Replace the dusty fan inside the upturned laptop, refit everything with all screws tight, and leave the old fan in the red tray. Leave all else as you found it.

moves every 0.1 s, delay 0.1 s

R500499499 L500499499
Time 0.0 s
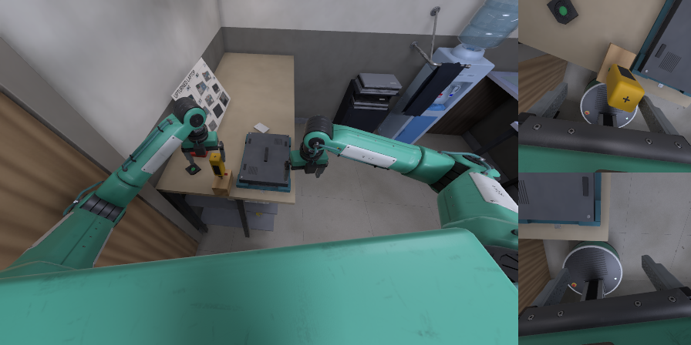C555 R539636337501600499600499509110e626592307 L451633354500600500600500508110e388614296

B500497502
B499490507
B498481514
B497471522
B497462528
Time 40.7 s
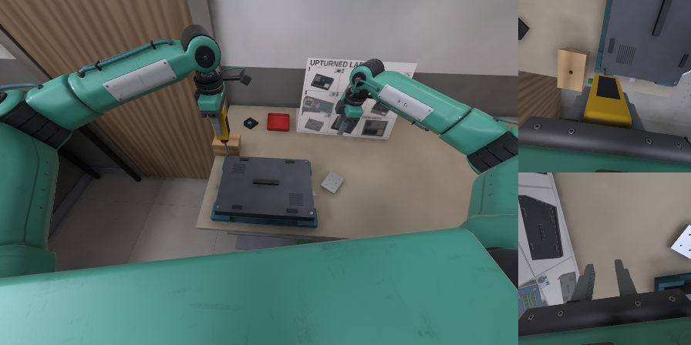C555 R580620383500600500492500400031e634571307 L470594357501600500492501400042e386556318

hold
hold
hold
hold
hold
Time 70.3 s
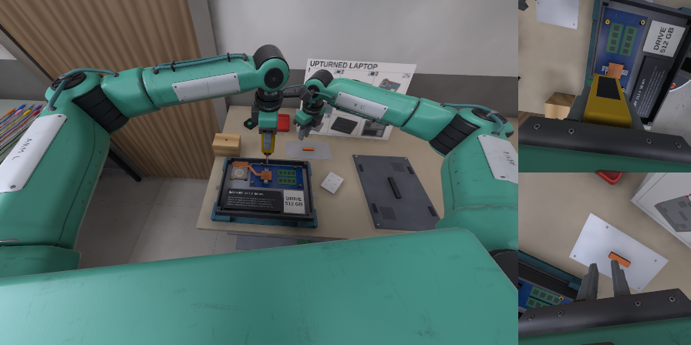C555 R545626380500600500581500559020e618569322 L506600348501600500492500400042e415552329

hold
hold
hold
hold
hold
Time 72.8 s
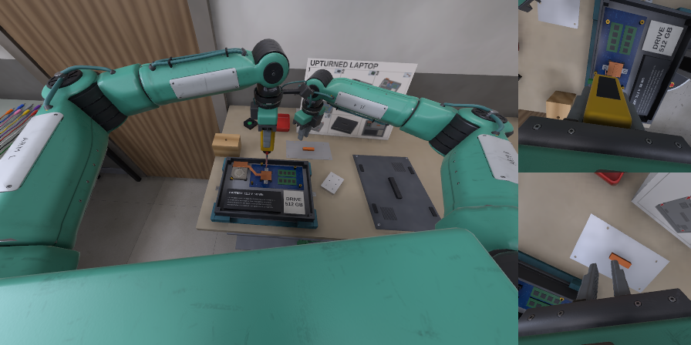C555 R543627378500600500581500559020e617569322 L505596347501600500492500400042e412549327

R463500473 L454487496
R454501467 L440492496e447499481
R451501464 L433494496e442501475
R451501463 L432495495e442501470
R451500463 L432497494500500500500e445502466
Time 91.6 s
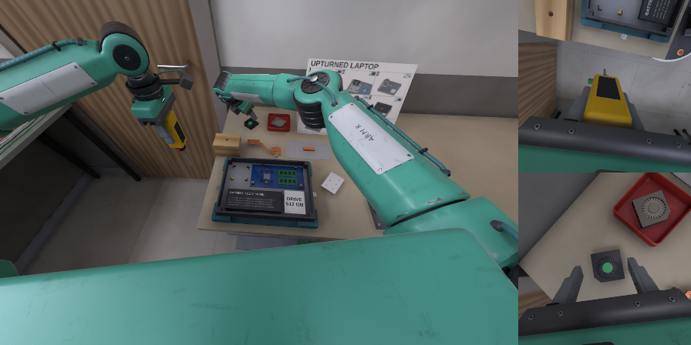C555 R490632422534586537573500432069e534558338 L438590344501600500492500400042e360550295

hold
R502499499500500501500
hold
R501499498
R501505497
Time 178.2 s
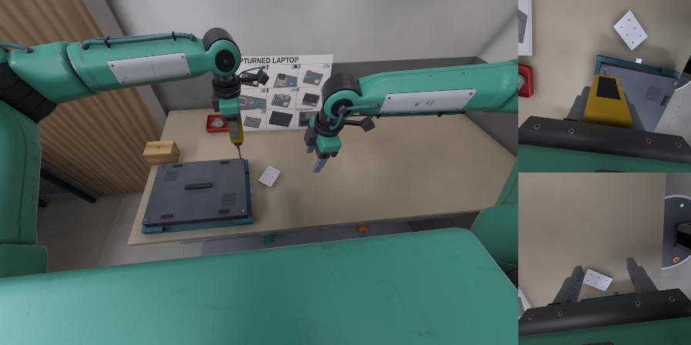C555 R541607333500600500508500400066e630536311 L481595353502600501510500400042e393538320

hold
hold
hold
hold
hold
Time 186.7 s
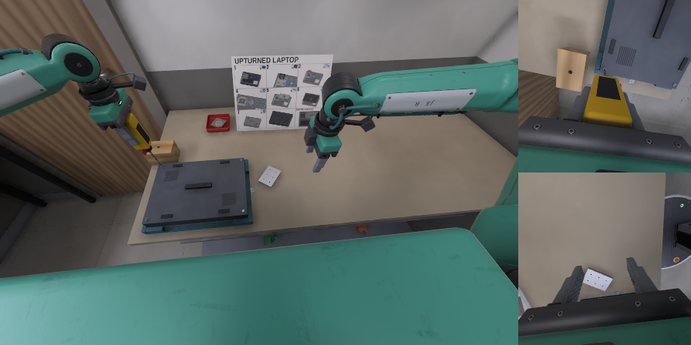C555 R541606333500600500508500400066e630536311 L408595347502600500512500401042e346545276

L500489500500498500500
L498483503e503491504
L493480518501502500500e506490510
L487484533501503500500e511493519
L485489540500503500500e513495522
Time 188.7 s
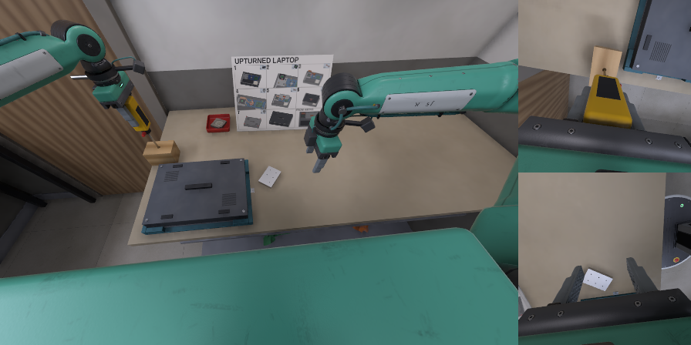C555 R541607333500600500508500400066e630536310 L400595368502600500508500400042e353545286

L500523499e500507501
L500522498e501505502
L500515499
L500508499500500500526
L500502499
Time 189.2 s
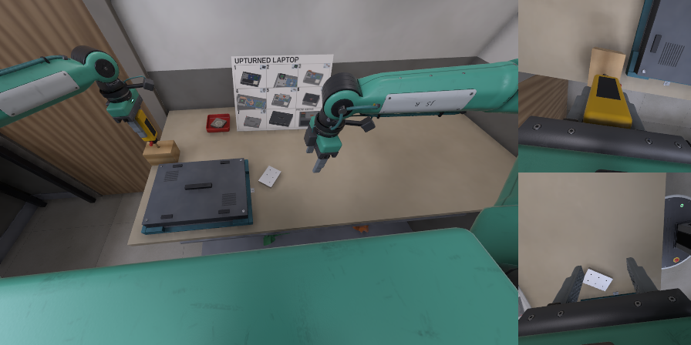C555 R541607333500600500508500400066e630536310 L400607368502600500508500400042e353548286

L500500498
hold
hold
hold
L500492499500500500540
L500482499500500500540
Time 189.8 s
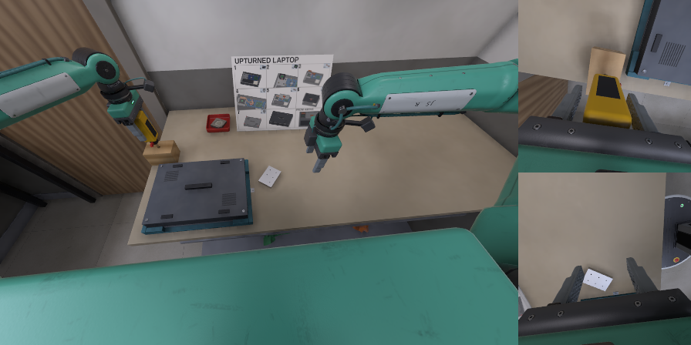C555 R541607333500600500508500400066e630536310 L400607368502600500508500400068e352549286

L501468499500500500540
L501456499500500500519
L501451499e505481504
L500453499e505480503
L500465499
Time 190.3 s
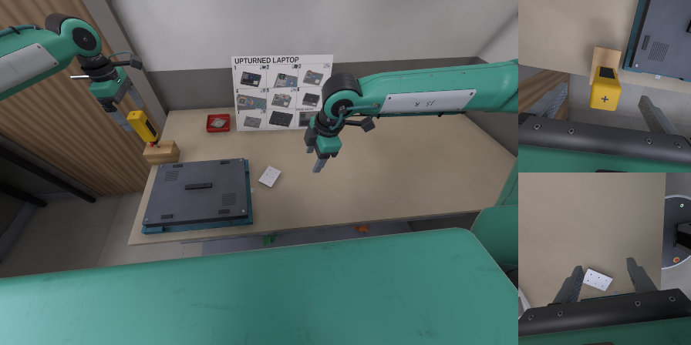C555 R541607333500600500508500400066e630536310 L400589368502600500508500400110e353542286

L501479499
L501490499
hold
hold
hold
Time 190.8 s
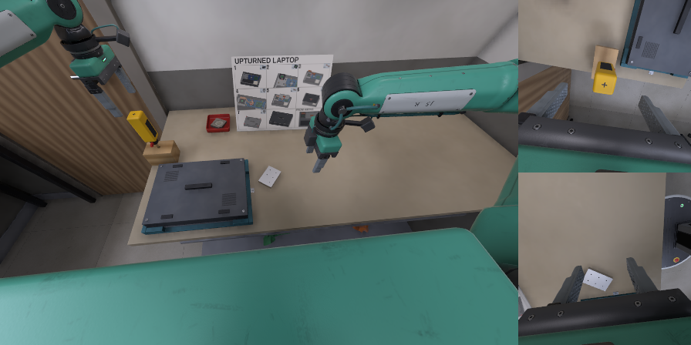C555 R541607333500600500508500400066e630536310 L400579368502600500508500400110e354538287

hold
hold
hold
hold
hold
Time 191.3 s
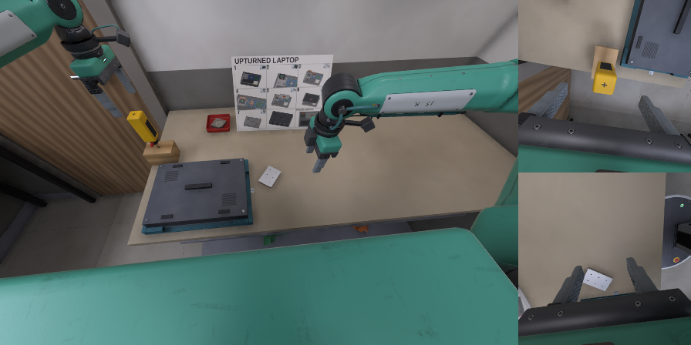C555 R541607333500600500508500400066e630536310 L400579368502600500508500400110e354538287

hold
hold
hold
hold
hold
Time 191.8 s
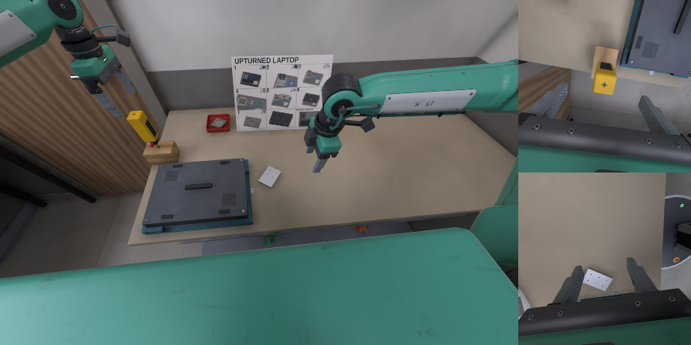C555 R541607333500600500508500400066e630536310 L400579368502600500508500400110e354538287

done
